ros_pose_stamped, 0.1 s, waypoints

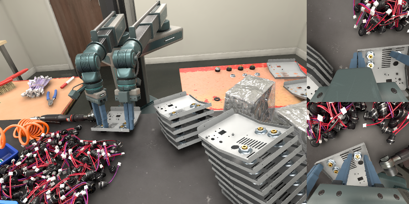R 479 -571 35, 13 -13 -98, -99 -13 -11, 33. L 588 -513 47, 24 -27 -93, -82 -56 -5, 1. Camera 1057 -764 502, -65 51 -57, 67 74 -10
right_pose: {position: {x: 0.4791, y: -0.5715, z: 0.0347}, orientation: {x: 0.746, y: -0.660, z: 0.091, w: 0.005}}
right_gripper: {position: 0.0335}
left_pose: {position: {x: 0.5883, y: -0.5134, z: 0.0470}, orientation: {x: 0.867, y: -0.462, z: 0.172, w: 0.065}}
left_gripper: {position: 0.0012}

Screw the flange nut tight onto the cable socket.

right_pose: {position: {x: 0.4793, y: -0.5714, z: 0.0347}, orientation: {x: 0.861, y: -0.501, z: 0.088, w: 0.022}}
right_gripper: {position: 0.0215}
left_pose: {position: {x: 0.5883, y: -0.5132, z: 0.0470}, orientation: {x: 0.865, y: -0.463, z: 0.180, w: 0.067}}
left_gripper: {position: 0.0002}
